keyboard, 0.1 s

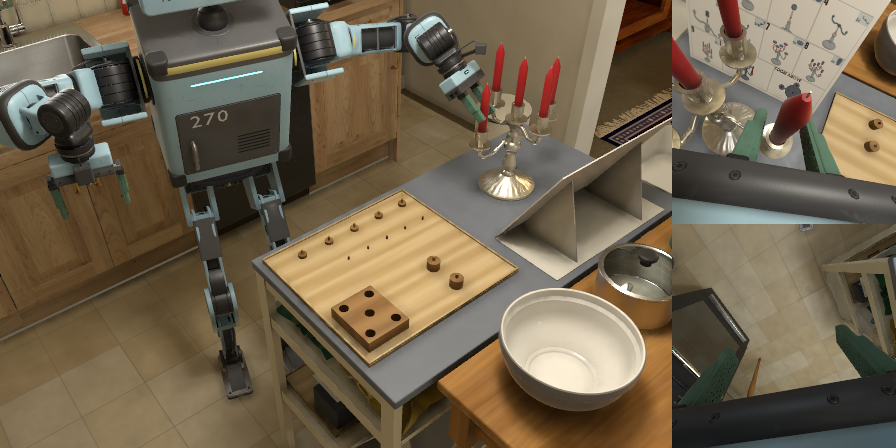R -514 787 1058, 0 100 0, 93 0 37, 110. L 329 813 1412, 56 70 -44, -62 0 -78, 38. Base. Camera 1077, -2 63 78, 100 4 0

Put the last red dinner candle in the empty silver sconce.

L> a3 r1 w2 i1 j2
